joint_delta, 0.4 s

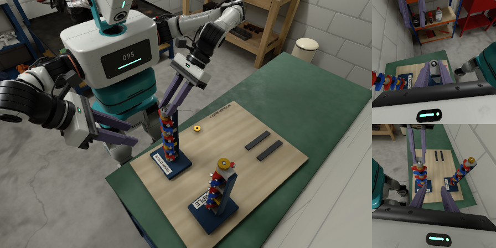R joints 112 63 -82 98 -52 81 -33, 460 -189 370, 17 65 -74, 97 -26 0, 47. L joints 115 35 -92 99 -47 61 -32, 420 -33 332, -4 -67 -74, -100 6 0, 29. Torso joints 380. Base. Camera 832 -311 835, -49 43 -76, 66 76 1

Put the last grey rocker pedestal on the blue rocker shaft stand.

L490504494512489487499471 B500500500
